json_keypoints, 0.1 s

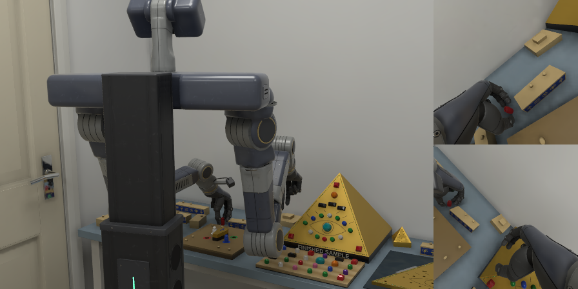R 442 -227 931, 0 0 -100, 100 0 0, 40, tips 15 19 125, 23 74 125, 7 74 125, -10 40 66, -21 39 60. L 545 11 822, 0 0 -100, -97 25 0, 26, tips 14 -26 125, 24 -68 126, 6 -67 125, -10 -40 66, -22 -39 59. Base. Camera -1164 -520 1423, 94 30 -18, 30 -95 -2
{"right": {"points": [441.6, -227.9, 1050.9, 411.5, -227.4, 930.9, 471.6, -227.4, 930.9], "thumb": [15.3, 19.1, 124.8], "index": [23.5, 74.1, 125.1], "middle": [6.8, 74.1, 125.5], "ring": [-9.8, 40.2, 65.9], "little": [-21.0, 38.9, 59.5]}, "left": {"points": [544.2, 11.2, 941.5, 522.3, 17.1, 821.4, 567.0, 5.6, 821.6], "thumb": [14.4, -26.2, 124.5], "index": [23.9, -67.5, 125.8], "middle": [5.9, -67.2, 125.2], "ring": [-9.7, -39.8, 66.0], "little": [-21.7, -38.7, 59.5]}, "base": [0.0, 0.0, 0.000]}

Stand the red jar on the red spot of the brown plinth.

{"right": {"points": [441.5, -227.8, 1050.9, 411.6, -227.3, 930.9, 471.5, -227.3, 930.9], "thumb": [15.1, 18.8, 124.8], "index": [23.5, 74.2, 125.1], "middle": [6.9, 74.0, 125.5], "little": [-21.6, 39.0, 59.0]}, "left": {"points": [544.2, 11.3, 941.6, 526.5, 16.1, 821.6, 563.0, 6.7, 821.7], "thumb": [15.4, -32.2, 124.5], "index": [23.9, -60.5, 125.8], "middle": [5.9, -62.2, 125.2], "ring": [-9.7, -40.0, 65.2], "little": [-21.5, -38.8, 59.6]}}
